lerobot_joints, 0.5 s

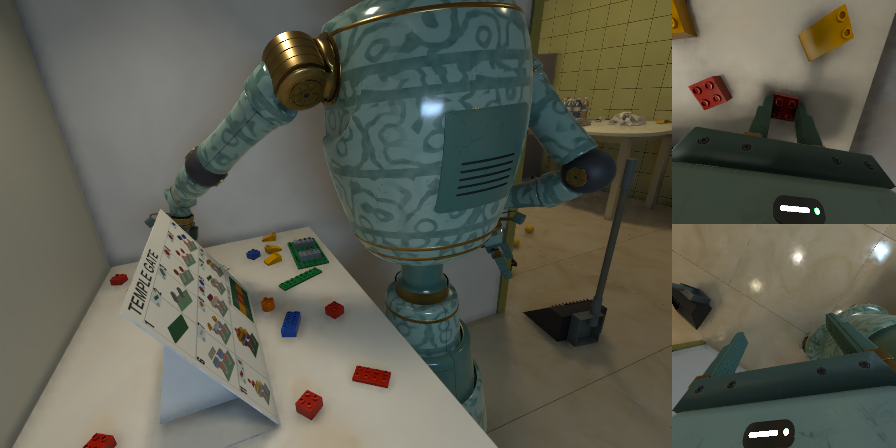R joints -44 9 0 117 134 111 113, 26 -335 732, -34 -30 -89, -62 78 -3, 110. L joints 49 36 -45 33 68 -76 91, 511 526 780, 4 20 -98, 97 -24 0, 30. Torso joints 395. Base. Camera -567 457 1240, 85 -37 -37, -42 -90 -8
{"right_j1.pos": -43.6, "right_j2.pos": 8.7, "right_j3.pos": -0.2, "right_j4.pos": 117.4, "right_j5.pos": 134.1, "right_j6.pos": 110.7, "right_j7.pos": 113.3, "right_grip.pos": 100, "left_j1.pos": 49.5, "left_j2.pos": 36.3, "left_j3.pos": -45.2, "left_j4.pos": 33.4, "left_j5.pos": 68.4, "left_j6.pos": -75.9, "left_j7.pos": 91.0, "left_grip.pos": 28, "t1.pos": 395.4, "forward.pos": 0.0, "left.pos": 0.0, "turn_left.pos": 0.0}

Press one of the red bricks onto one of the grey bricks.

{"right_j1.pos": -43.6, "right_j2.pos": 8.7, "right_j3.pos": -0.2, "right_j4.pos": 117.4, "right_j5.pos": 134.1, "right_j6.pos": 110.8, "right_j7.pos": 113.3, "right_grip.pos": 100, "left_j1.pos": 48.1, "left_j2.pos": 41.2, "left_j3.pos": -44.2, "left_j4.pos": 56.3, "left_j5.pos": 72.9, "left_j6.pos": -92.2, "left_j7.pos": 100.7, "left_grip.pos": 0, "t1.pos": 395.4, "forward.pos": 0.0, "left.pos": 0.0, "turn_left.pos": 0.0}
